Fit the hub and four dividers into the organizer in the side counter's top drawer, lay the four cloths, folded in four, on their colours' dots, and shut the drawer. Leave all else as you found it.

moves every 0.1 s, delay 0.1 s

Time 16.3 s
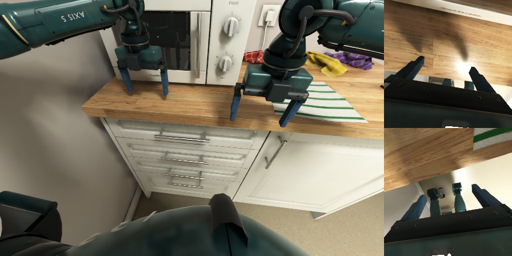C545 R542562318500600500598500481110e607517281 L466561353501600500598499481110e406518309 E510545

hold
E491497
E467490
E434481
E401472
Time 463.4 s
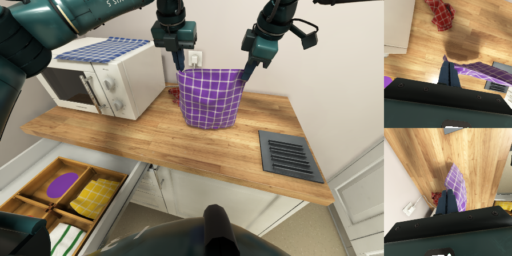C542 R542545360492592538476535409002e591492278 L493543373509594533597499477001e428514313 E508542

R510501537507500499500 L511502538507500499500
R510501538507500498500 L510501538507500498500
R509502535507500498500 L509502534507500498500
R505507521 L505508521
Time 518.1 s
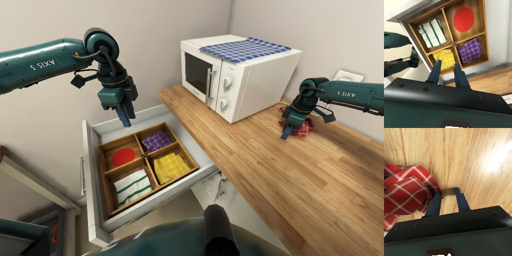C542 R601609357501600501439501421034e607532286 L452574339500600500505500600031e390531297 E508542

R490502485
R490503485
R491503488
R493503490
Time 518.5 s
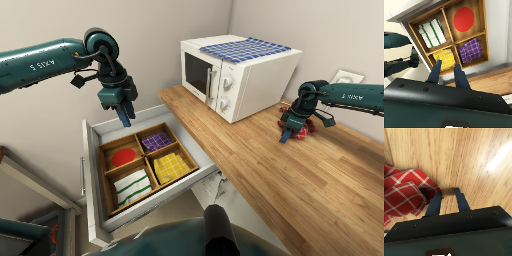C542 R596609352500600501439501421034e611529282 L451574339500600500505500600031e390531297 E508542

R496503493
hold
hold
hold
R501498500498500501500
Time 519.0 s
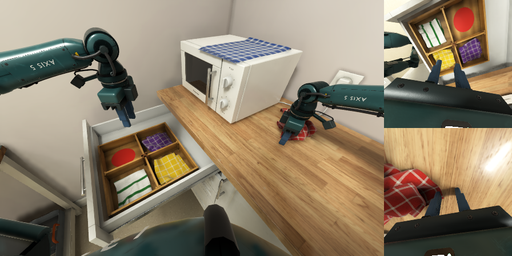C542 R595609350500600501439501421034e612528282 L452574339500600500505500600031e390531297 E508542

R502494501498500501497
R503494505
R504496507
R505500508
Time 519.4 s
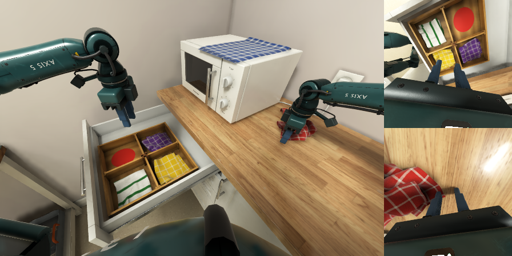C542 R596607351500600499439499421031e611528283 L451574339500600500505500600031e390531297 E508542

R506501509500499500497
R507501509
R506501509
R503501506
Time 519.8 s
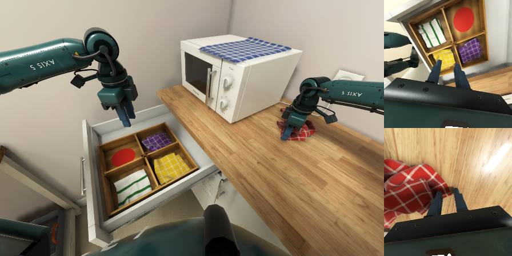C542 R599607355499600499440499420028e608530285 L451574339500600500505500600031e390531297 E508542

hold
hold
hold
R501503500
R500507500
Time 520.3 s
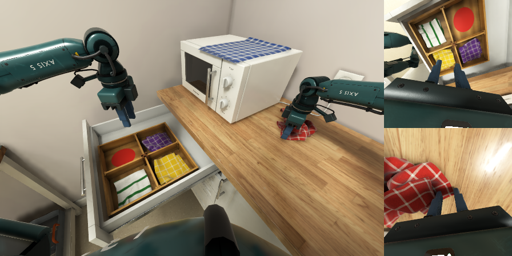C542 R599608356500600499440499420028e608531285 L451574339500600500505500600031e390531297 E508542

R500509500
R500507499
R500507499499500500500
R500505499
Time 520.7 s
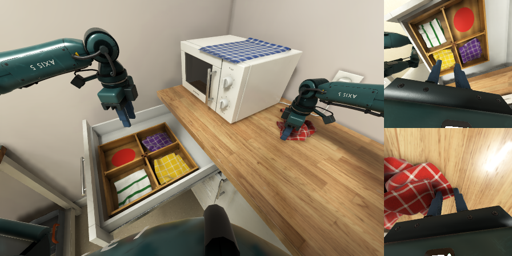C542 R600609357500600500440500420028e608532286 L452574339500600500505500600031e390531297 E508542

hold
hold
R500504499499500500495
hold
hold
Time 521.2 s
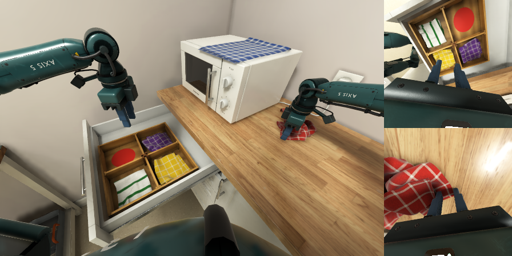C542 R600609356500600500440500420023e608531286 L452574339500600500505500600031e390531297 E508542

hold
R500504499499500501495
hold
hold
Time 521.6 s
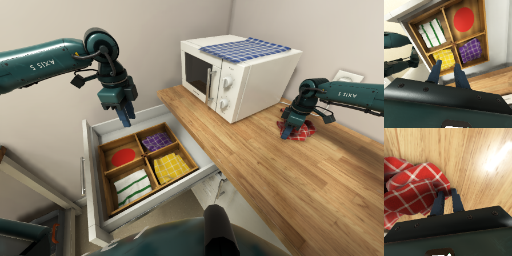C542 R600609356499600500439499420018e608532286 L452574339500600500505500600031e390531297 E508542

hold
R500504499499500500494
hold
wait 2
R500504499499500500494
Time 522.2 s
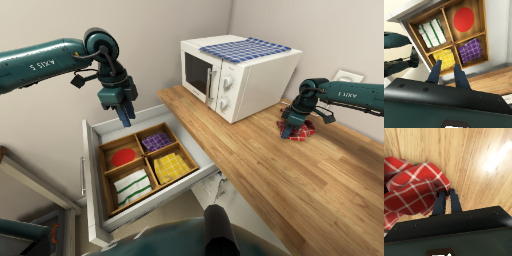C542 R600609356500600500439500420013e608532286 L452574339500600500505500600031e390531297 E508542

R500504499499500500494
hold
R499504498499500500495
hold
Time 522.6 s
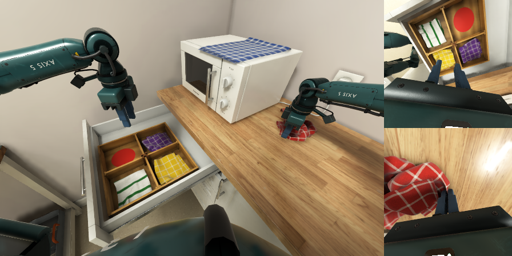C542 R600609357500600500439499421003e608532286 L452574339500600500505500600031e390531297 E508542

hold
R500504499
hold
hold
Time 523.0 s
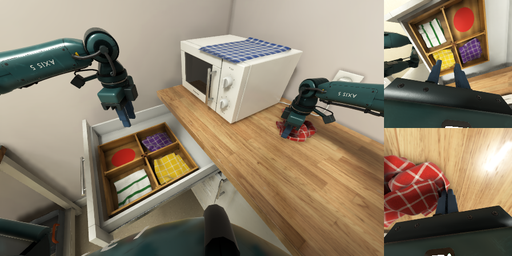C542 R600609356500600500439499421002e608532286 L452574339500600500505500600031e390531297 E508542

hold
R500503498
R498500494499499500500
R496494489500498500500
R494487484500498500500
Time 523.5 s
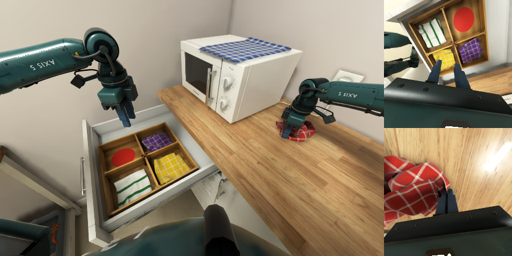C542 R599609355500600499440499420002e608531285 L451574339500600500505500600031e390531297 E508542

R492482480500497500500
R492487476500496500500
R494494472500496500500
R495498469499496500500e519501478
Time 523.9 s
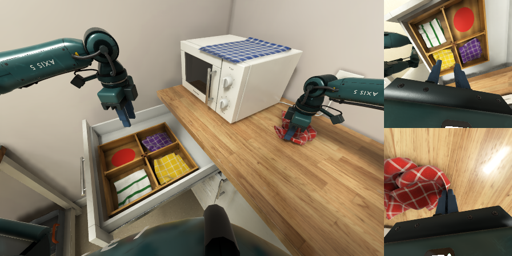C542 R596603346500600500444500417002e616525276 L451574339500600500505500600031e390531297 E508542

R496498470499496500500
R496498470499495500500
R495498470500495500500
R495498470500496500500
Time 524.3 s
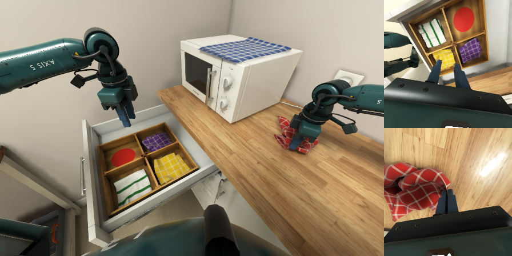C542 R594602333500600499450500414002e623525266 L451574339500600500505500600031e390531297 E508542

R496498470500496500500
R496498470499495500500
R495499469499495500500
R495498470500496500500e512509476
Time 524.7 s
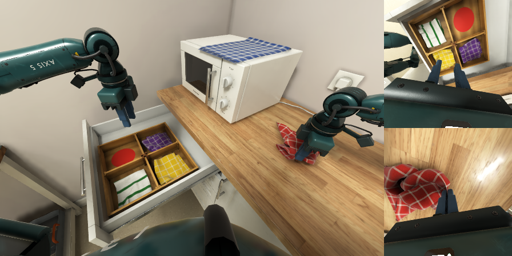C542 R592601322500600500455500411002e627526259 L451574339500600500505500600031e390531297 E508542

R495498470500496500500
R496499469499495500500
R495498470499495500500
R495498470500495500500
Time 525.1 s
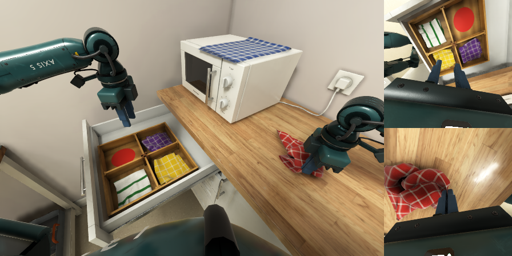C542 R590600307500600500462500408002e632530247 L451574339500600500505500600031e390531297 E508542

R495498470500496500500
R496499470499496500500
R495499470499495500500
R495498470500495500500
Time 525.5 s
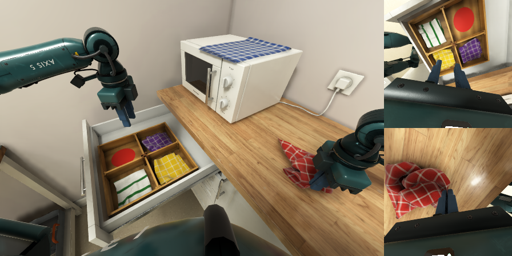C542 R587600294500600499468500405002e635533237 L451574339500600500505500600031e390531297 E508542

R496498471500496500500
R497499476499497500500
R497499484499497500500
R498499492
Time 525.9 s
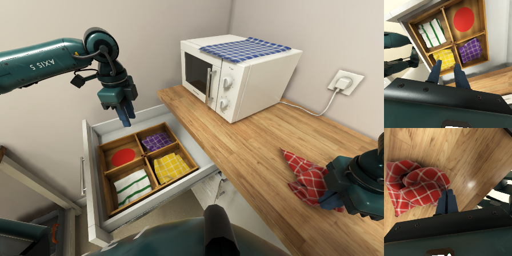C542 R586599283500600499473500404002e636537228 L451574339500600500505500600031e390531297 E508542

hold
hold
hold
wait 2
R500501501 B500500498
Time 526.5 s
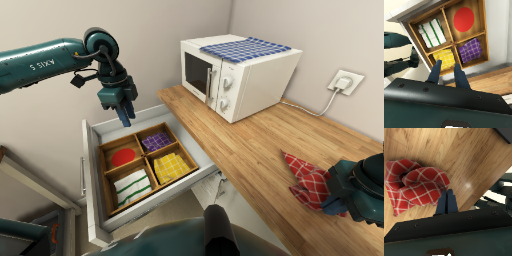C542 R585599282500600499474499403002e636537228 L451574339500600500505500600031e390531297 E508542

R500501503500499500500 B499501497
R499500504 B499501496
R498499504500499500500 B499501495
R498500505500498500500 B499501493
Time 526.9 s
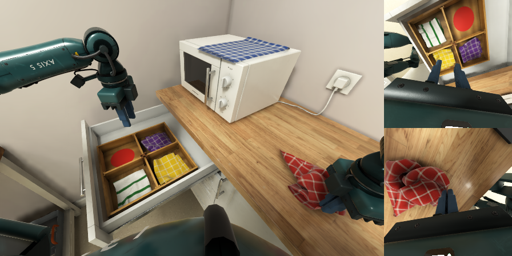C542 R585599283500600499475499403002e636537229 L452574339500600500505500600031e390531296 E508542

R498500506 B499501491
R497500507501498500500 B499501490
R497500508501498500500 B499502490
R497500508500498500500 B498502489
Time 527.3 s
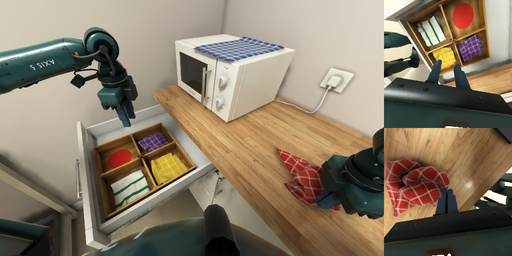C542 R584599286500600500478500403002e636535233 L451574339500600500505500600031e390531296 E508542

R496500509500497500500e498491512 B498502487
R496500510500497500500 B498502485
R496500511500497500500 B498503484
R495500512500496500500 B497503484
